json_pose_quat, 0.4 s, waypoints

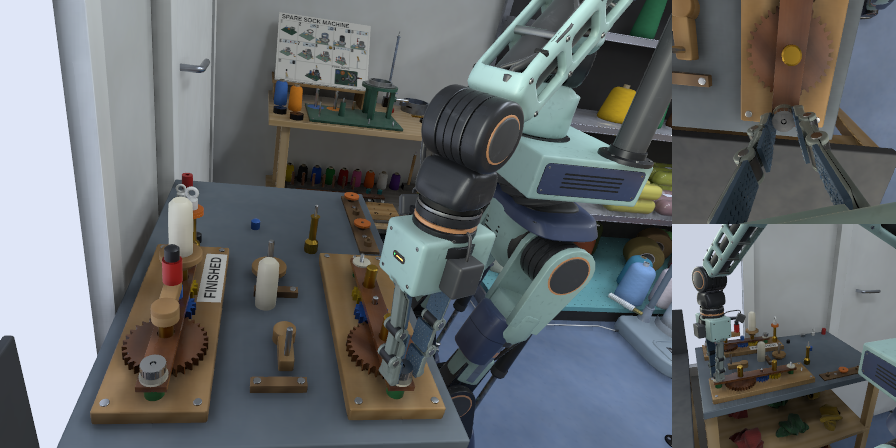R 381 448 74, 0 1 -100, -94 -35 0, 24. Base. Camera 572 824 447, -19 -87 -46, -98 14 15
{"arm": {"position": [0.381, 0.448, 0.074], "rotation": [0.003, -0.822, 0.570, 0.001], "gripper": 0.024}, "base": [0.000, 0.000, 0.000]}

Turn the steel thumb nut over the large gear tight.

{"arm": {"position": [0.380, 0.448, 0.074], "rotation": [0.003, -0.799, 0.601, 0.001], "gripper": 0.013}}
